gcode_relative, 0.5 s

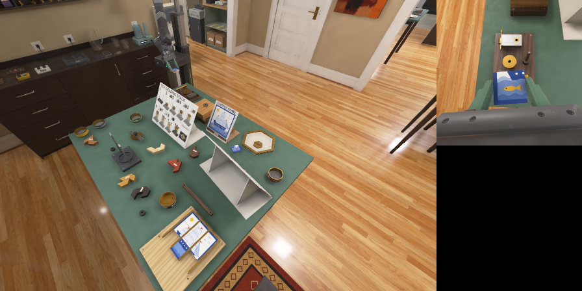R 377 423 1025, 5 57 -82, 100 -9 0, 57. Base. Camera 1421 1638 1728, -55 -40 -73, -58 82 -1

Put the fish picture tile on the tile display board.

G91 G1 X0.1 Y0.1 Z-0.1 A0.0 B0.0 C0.0 S48.9
M100 (base) 127.6 -57.1 3.0
